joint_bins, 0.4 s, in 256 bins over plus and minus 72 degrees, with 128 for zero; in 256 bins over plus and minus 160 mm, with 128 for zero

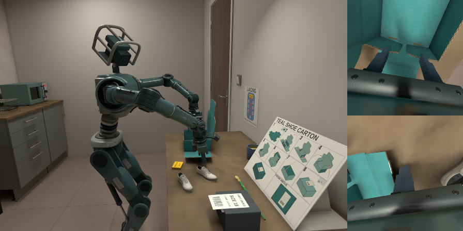R joints 93 55 -123 92 94 -44 38, 498 -301 29, 19 18 -96, -5 -98 -20, 0. L joints 97 21 -117 84 99 -65 -35, 506 95 89, 3 -1 -100, -100 7 -3, 68. Torso joints 408. Base. Camera 296 -1334 507, 5 97 -22, 100 -6 -3

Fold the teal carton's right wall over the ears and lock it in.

128 127 133 130 133 127 127 0 128 129 128 129 127 128 128 126 128 128 128 128
